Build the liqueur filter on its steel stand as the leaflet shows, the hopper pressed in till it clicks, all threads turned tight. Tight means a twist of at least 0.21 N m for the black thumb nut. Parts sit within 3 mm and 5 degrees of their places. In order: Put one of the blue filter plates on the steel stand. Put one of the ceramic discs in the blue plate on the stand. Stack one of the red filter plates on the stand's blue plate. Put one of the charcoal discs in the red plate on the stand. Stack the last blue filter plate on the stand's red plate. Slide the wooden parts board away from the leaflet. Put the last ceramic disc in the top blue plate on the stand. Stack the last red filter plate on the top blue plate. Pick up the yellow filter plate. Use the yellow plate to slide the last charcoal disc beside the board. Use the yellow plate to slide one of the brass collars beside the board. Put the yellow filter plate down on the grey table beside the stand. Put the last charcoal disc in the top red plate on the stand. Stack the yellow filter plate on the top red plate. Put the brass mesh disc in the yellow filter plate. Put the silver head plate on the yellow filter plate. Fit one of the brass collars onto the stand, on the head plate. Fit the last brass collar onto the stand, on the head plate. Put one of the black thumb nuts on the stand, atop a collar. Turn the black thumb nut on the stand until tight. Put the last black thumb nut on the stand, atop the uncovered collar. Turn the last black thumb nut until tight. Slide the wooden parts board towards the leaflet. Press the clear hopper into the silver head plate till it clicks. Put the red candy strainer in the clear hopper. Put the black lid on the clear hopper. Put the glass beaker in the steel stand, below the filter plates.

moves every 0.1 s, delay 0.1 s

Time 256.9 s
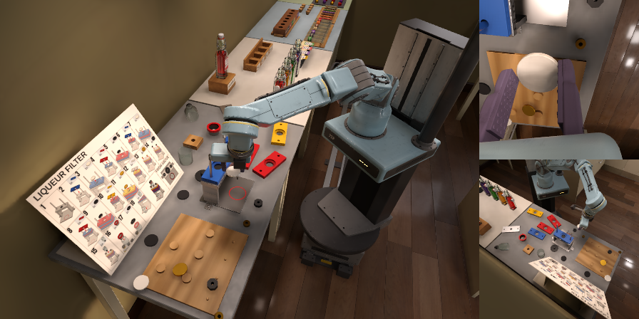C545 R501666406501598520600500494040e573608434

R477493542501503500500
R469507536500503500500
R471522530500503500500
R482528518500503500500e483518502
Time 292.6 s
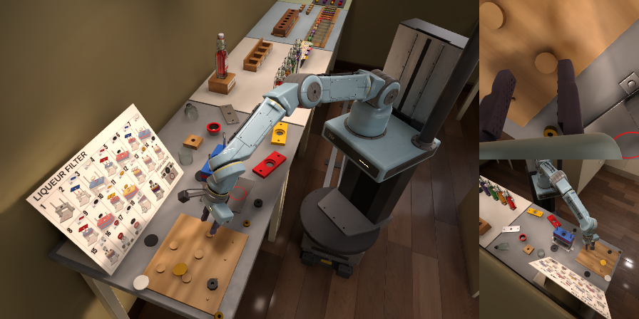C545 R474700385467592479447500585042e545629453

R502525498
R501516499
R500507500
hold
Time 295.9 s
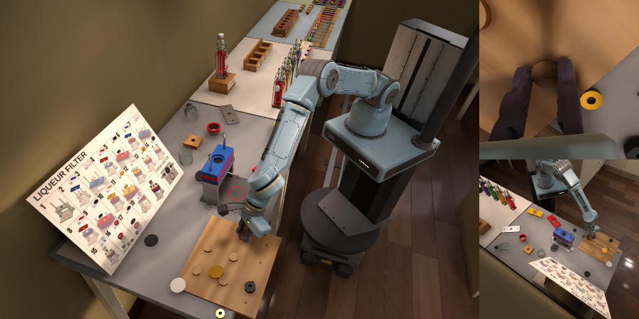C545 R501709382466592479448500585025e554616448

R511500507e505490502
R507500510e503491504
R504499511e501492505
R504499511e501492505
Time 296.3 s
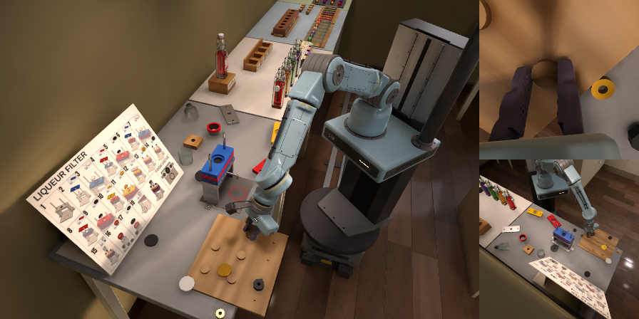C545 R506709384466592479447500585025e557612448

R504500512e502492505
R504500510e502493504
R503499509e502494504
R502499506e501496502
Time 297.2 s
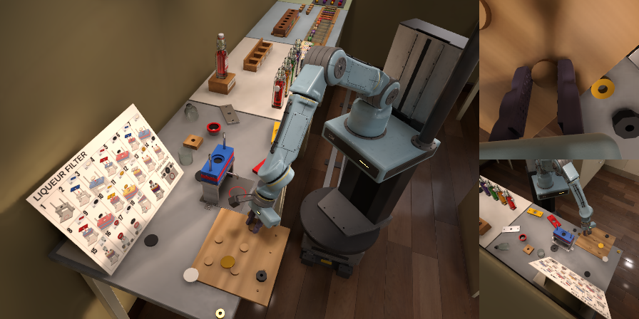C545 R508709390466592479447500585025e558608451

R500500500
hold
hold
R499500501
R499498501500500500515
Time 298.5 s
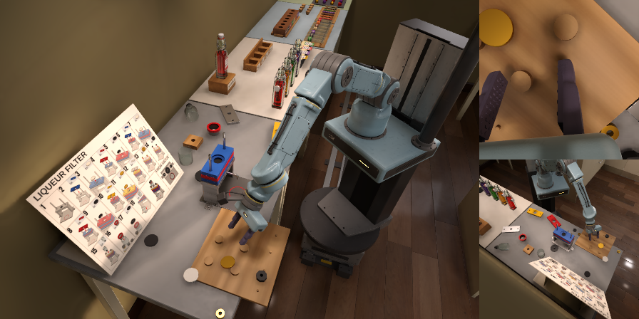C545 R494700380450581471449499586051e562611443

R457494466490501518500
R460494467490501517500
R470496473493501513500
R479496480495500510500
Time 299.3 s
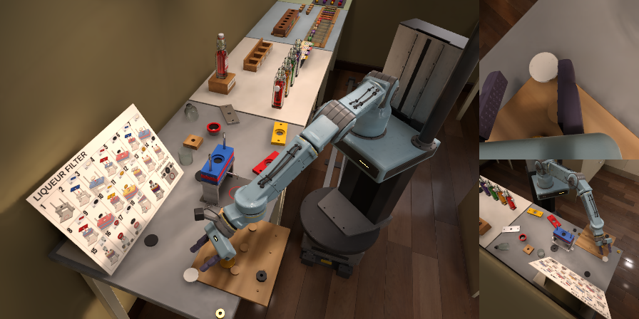C545 R469696358425551458452500587051e565638427

hold
R499500500
R496505496500499500500
R492511492
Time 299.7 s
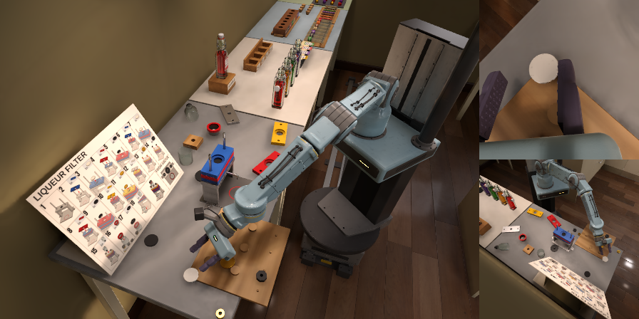C545 R468696358424550458451500587051e566639426

R489518490500498501500
R489523488
R491523491499498501500
R494519497
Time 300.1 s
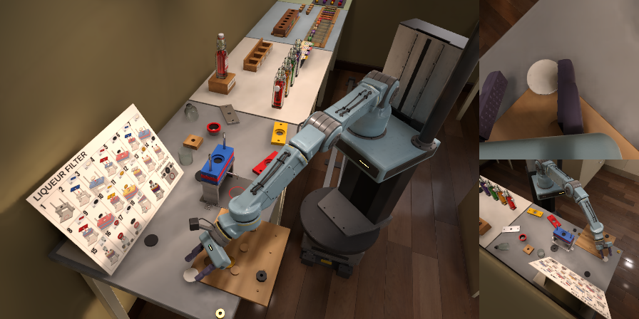C545 R465703354425549456449500586051e558653430

R498511499
R500506499
hold
hold
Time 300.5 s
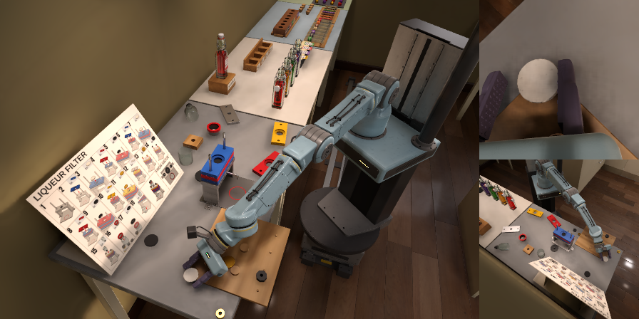C545 R463708353425549455449500586051e557663432

R501500500500500500485
hold
hold
R500500500
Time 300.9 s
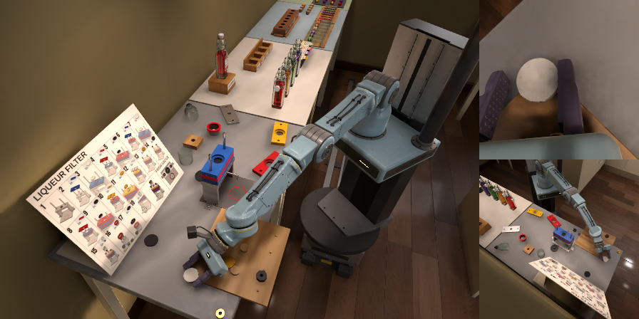C545 R463709353425549455449500586044e557662432

hold
hold
R501496500500500500496
R504488502500501500500
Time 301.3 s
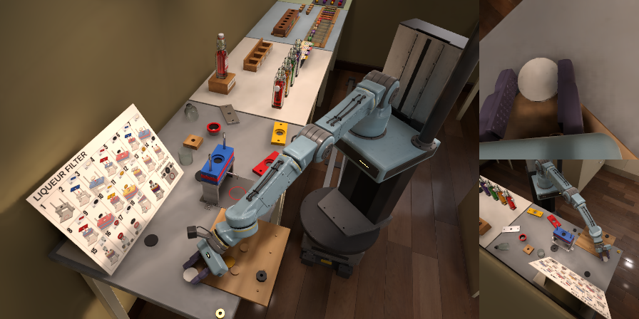C545 R463709353425549455449500586040e557662432

R508482506500503500500
R511483514501505499500
R511486521501507499500
R511486523500508499500
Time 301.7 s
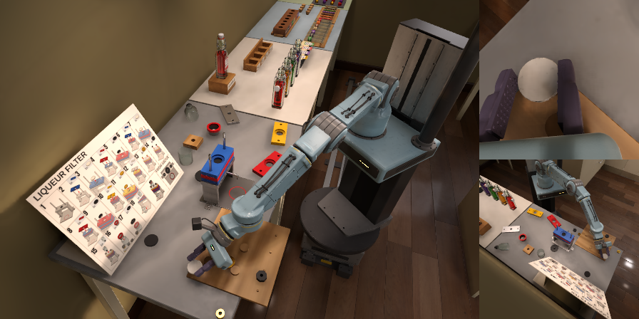C545 R467702357423549459453500588040e562648428

R514482528500509498500
R517478536501512498500
R519474543501514499500
R520473545501515499500
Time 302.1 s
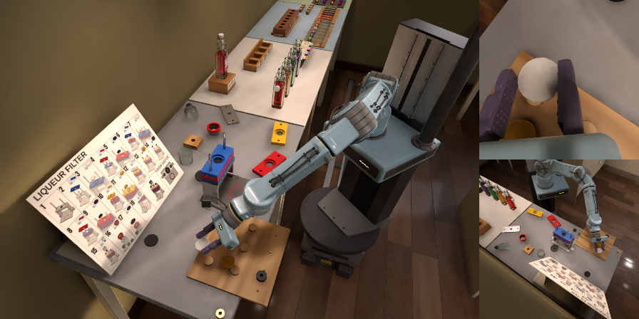C545 R473694371419551471467501594040e577634420

R519474545501515499500
R519475546501515499500
R519476545501514500500
R518475545500514500500
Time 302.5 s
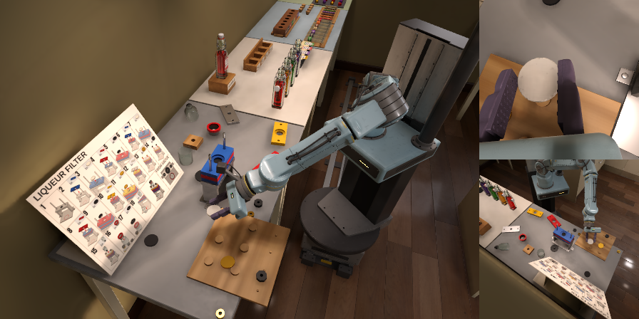C545 R481682391415552489488500599040e591618418

R517475546500515500500
R516475547501515500500
R514476546501514501500e515476510
R510477547501514501500e512480509
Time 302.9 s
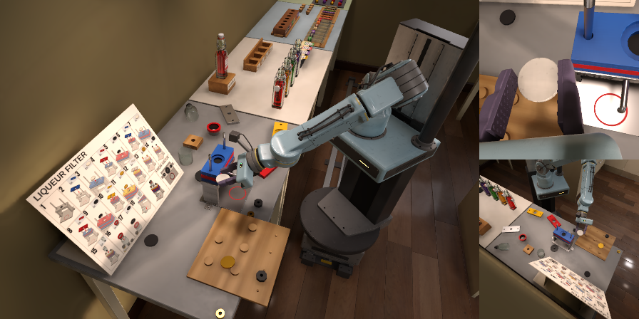C545 R487672409415552505506500600040e599605422

R502479548501514502500e503483511
R491483548501514502500e490488512
R484492537501512502500
R485504519501508501500
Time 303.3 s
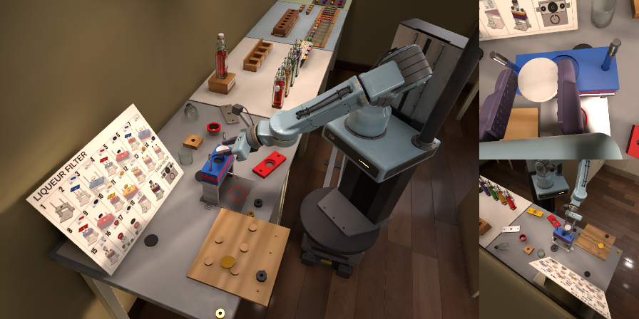C545 R487663430416549523527500596040e601598427

R490509507
R495505502500501500500
R499501500
hold
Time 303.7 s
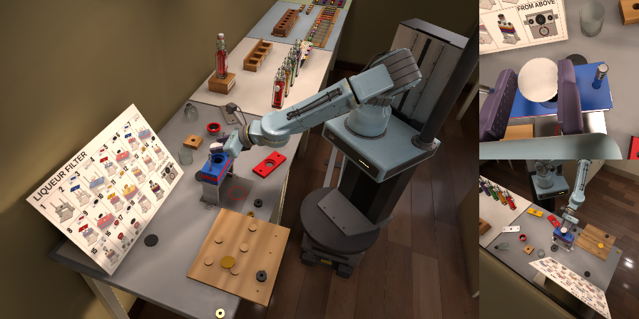C545 R482664435418548530534500594040e596600427

hold
R501505499
R501512499
R501520500500500499500
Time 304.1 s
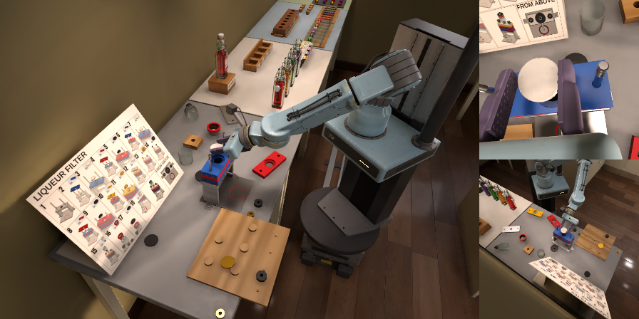C545 R483666435418549530534500594040e596601426

R501524500500500498500
R500519500
R500513500500500500510
R501505500500500500508
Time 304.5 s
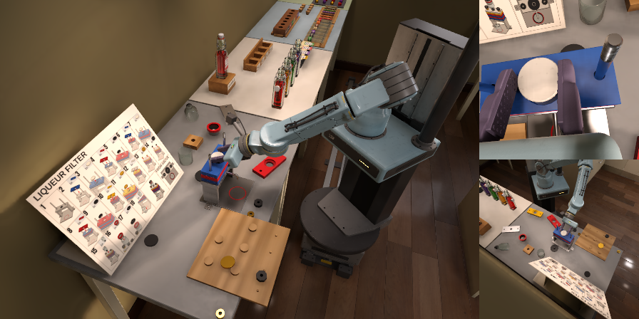C545 R483674435419550530534499594040e594607423

hold
hold
hold
R500500501
R500500502
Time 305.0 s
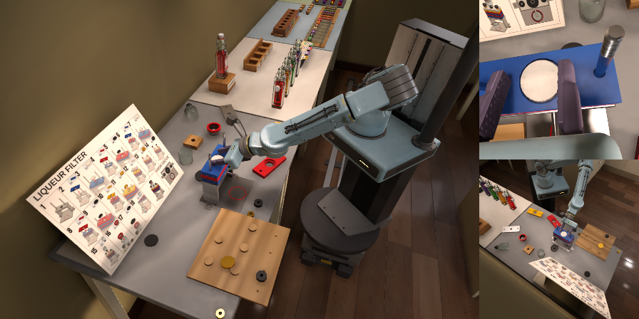C545 R483675435419550530534499594048e595608422

hold
hold
hold
R503492500497501500500
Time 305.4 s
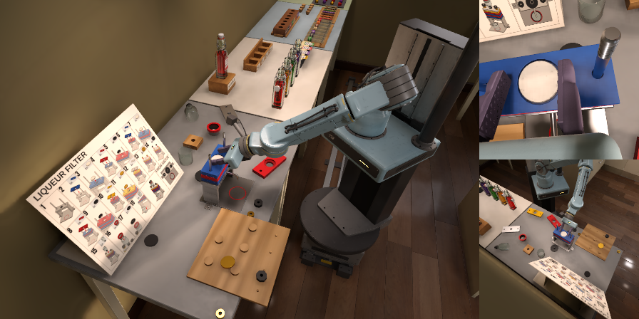C545 R483675435419550530534499594048e595608422

R508485498493503499500
R520486497485509497500
R531492497477514494500
R537498502473518493500
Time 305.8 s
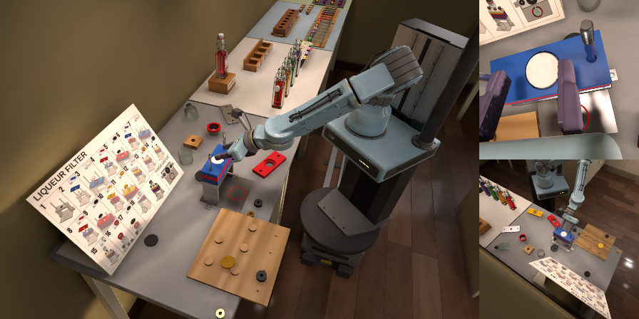C545 R489671435423558528543513589048e596599428

R538505509473520493500
R537511512474522493500
R535514514475523492500
R534517517476524491500
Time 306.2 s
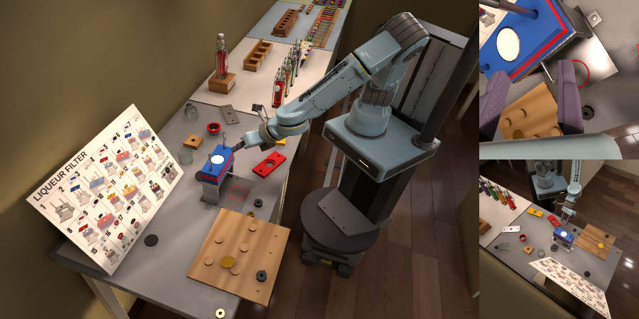C545 R506673438438575523569538561048e599584440

R533517518479524491500
R532518518480526491500
R531519519481527490519
R530519519483527489500
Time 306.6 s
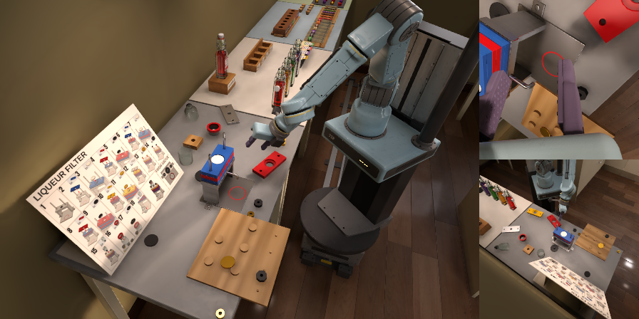C545 R518680445455588517588541523048e596577452

R531519519484528489500
R530520518486528489500
R530521519488529488500e484498519
R529522518489529487500e481501518
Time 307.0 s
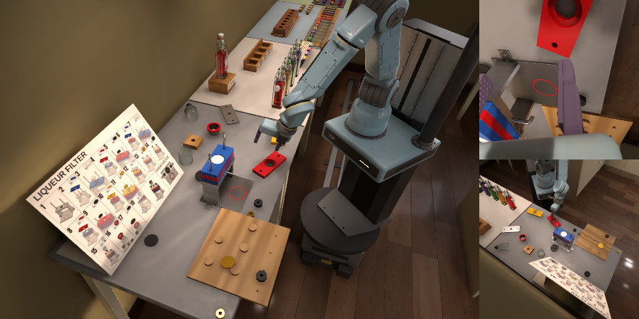C545 R531688454476597509594526476067e590573462

R528523516490528487500e478504517
R519519511494522489500e480506512
R511515506496516492500e483507507
R505509502498508495500e490505503
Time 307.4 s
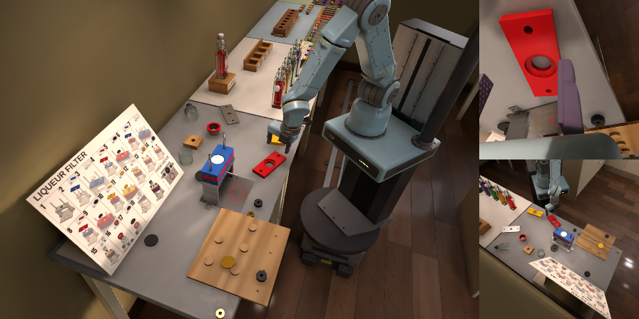C545 R543698460497600501577503436067e582575469

Re496502501
R500500500500500500500
hold
hold
R495502496
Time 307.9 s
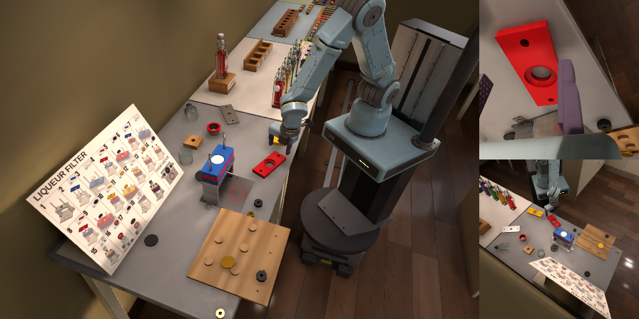C545 R543699461500600500574500433067e579576469

R489506492
R483513486
R479518482
R483521485
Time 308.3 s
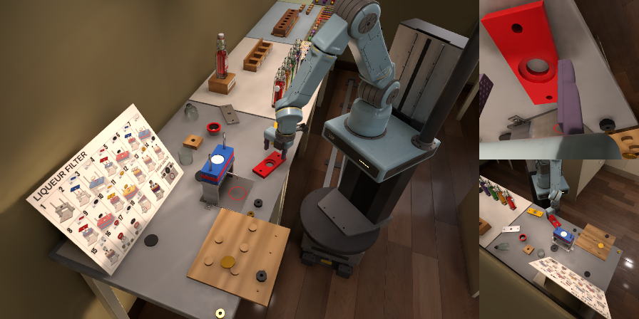C545 R538703456500600500574500433067e576579466

R491521493
R497517498500500500500
R499512499
R501507500
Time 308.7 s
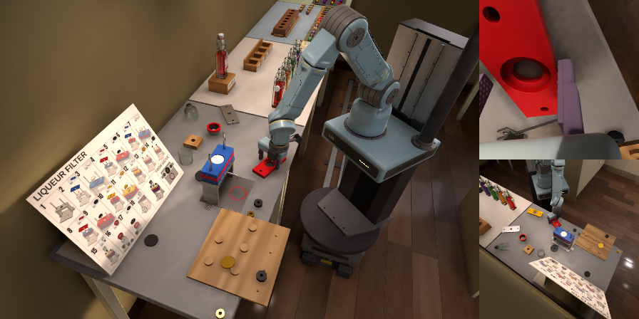C545 R534711453500600500574500433067e569587462

hold
R500500500
R500499499500500500482
hold
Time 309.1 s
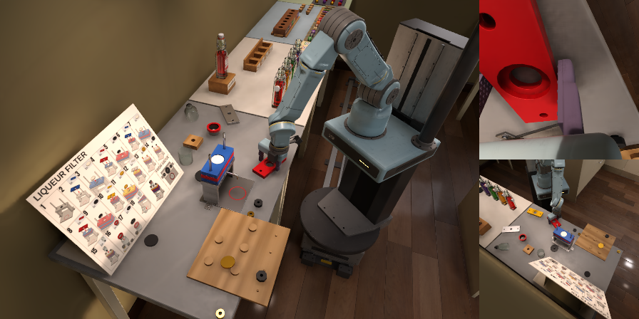C545 R535713453500600500574500433066e568588462

R500500500
hold
hold
hold
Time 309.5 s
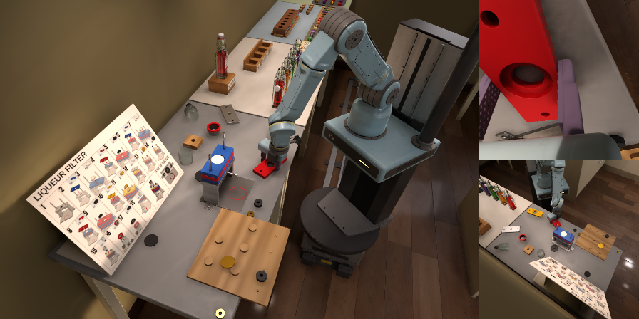C545 R535713453500600500574500433055e568588462

R500498500500499500490
R500490500
R499478500500498500500
R498463499500496500500
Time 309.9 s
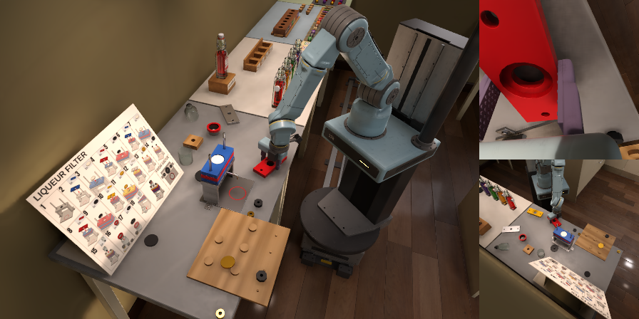C545 R534710453500600500575500434055e569587462

R497451499500495500500
R495447497500494500500
R492448496500494500500
R488448493500494500500
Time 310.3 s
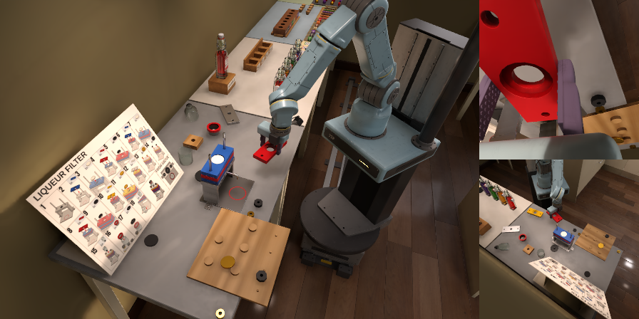C545 R533689452500600500580500440055e580576467

R485450491500494499500
R478453488500493499500
R472457485500493500500
R466465481500494500500
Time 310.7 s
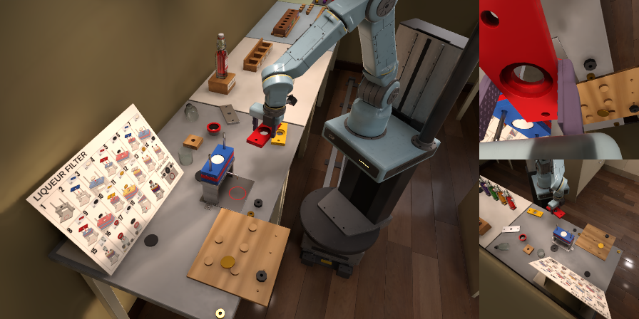C545 R525667448501600500586499448055e587570473

R461474478500494500500
R455482475500494500500
R454488474500494500500e469527481
R454492473500494501500e467532480
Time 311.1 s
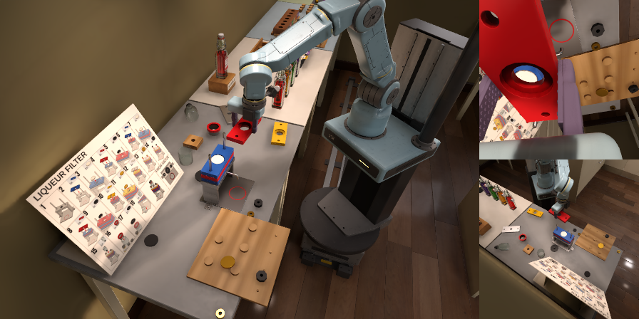C545 R508656438501600500590499457055e579576469

R457496475500494501500
R466502481499495501500
R478507488499497500500
R489506494
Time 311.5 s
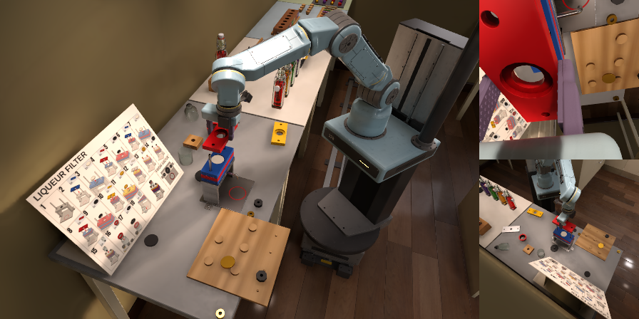C545 R493655429500600500593500464055e566590462

hold
R500500500500500501500
hold
hold
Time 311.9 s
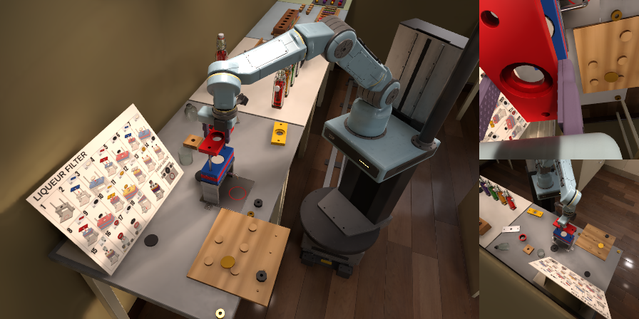C545 R490657427500600500593500464055e563593461

R500505500
R500509500
R500511500
R500508500
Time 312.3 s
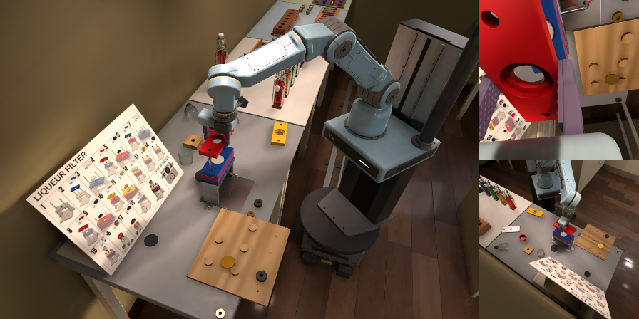C545 R490659427500600500593500465055e563594461

R500505500500501501500
hold
hold
hold
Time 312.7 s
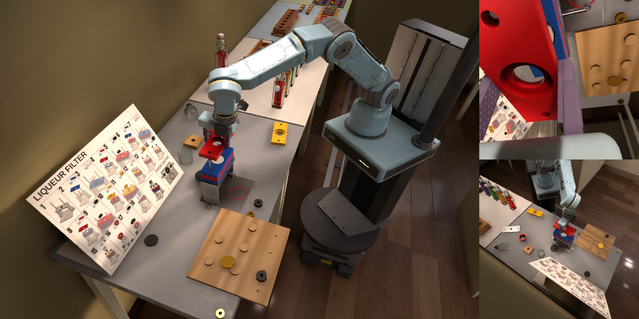C545 R490662427499600500593501464055e563594460

R500509500
R500519500
R500529500
R501533501
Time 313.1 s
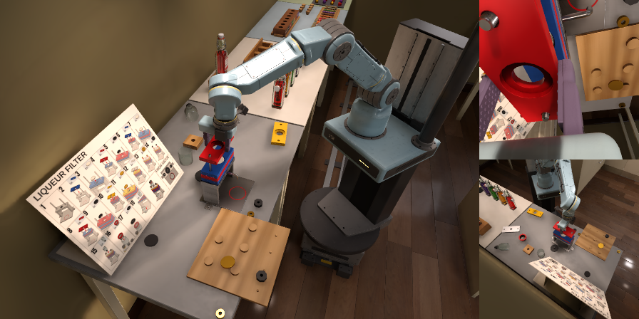C545 R490667427499600500593501464055e562595460

R500526500
R500514500500500500510
R500505500500500500509
hold
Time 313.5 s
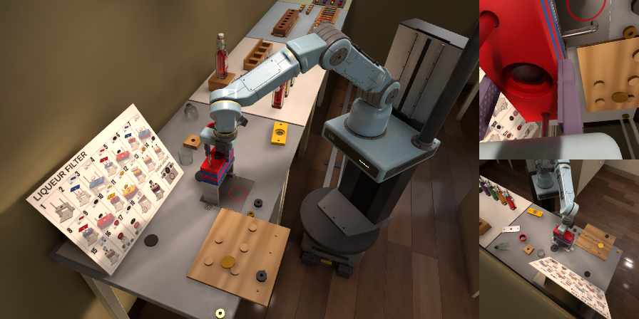C545 R490676427499600500593500464058e560598459

R500500500
hold
R502499500
R502497499
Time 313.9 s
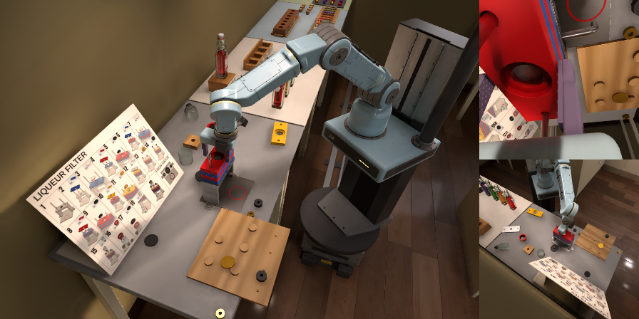C545 R490677427499600500593501464064e560598459

R502489499501504500500
R501480500502510500500
R503468503504522500500
R507460506507534500500
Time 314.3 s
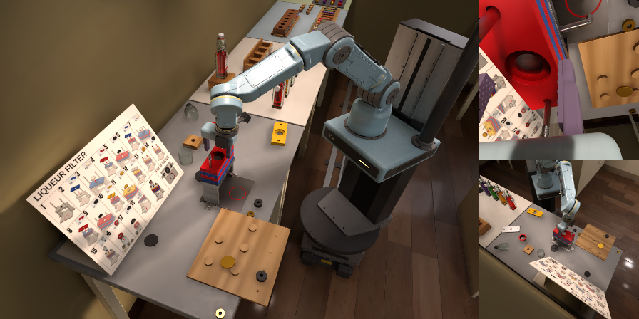C545 R491670427500600502588501453064e562596458

R516462512508539501500
R525472519508540503500
R532490524509540504500e532479491
R535508526509540504500e532484488
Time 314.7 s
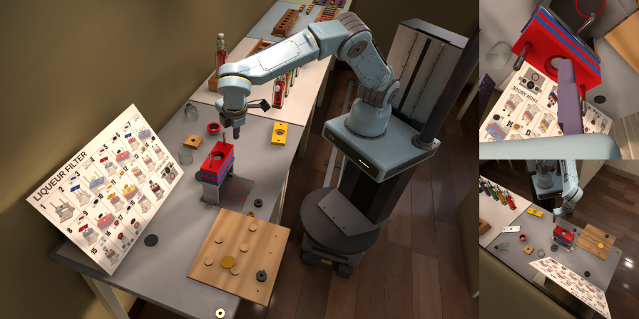C545 R497657432501599512555509417064e570590456

R534521526509540505500
R532526527510540507500
R529530527511539508500
R526532527511539509500
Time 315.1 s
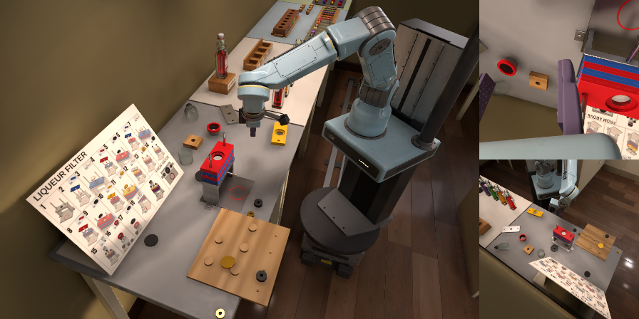C545 R513665445504597525490525404064e583585450

R522534528510539511500
R519534527510537512503
R517535528511537513500e506527468
R514535527512537514500
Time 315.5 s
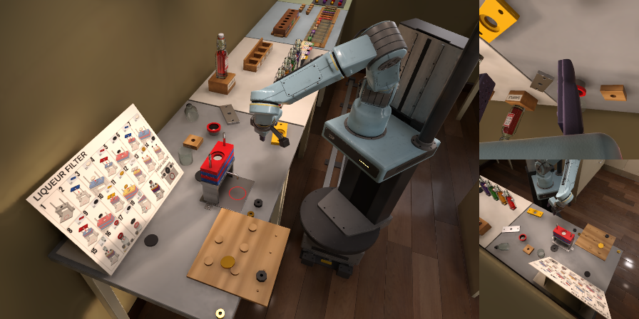C545 R522680457506593537435532431067e588590441

R512536527512537515500
R511537528511536516500
R509537528511535518500
R508536527512533518500
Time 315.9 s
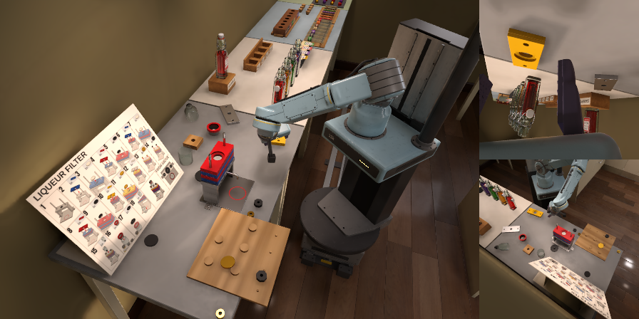C545 R526696469509587548404520481067e588606426

R505528520509526514500
R503519514506518510500
R502510508503509506500
R501504502501502502500
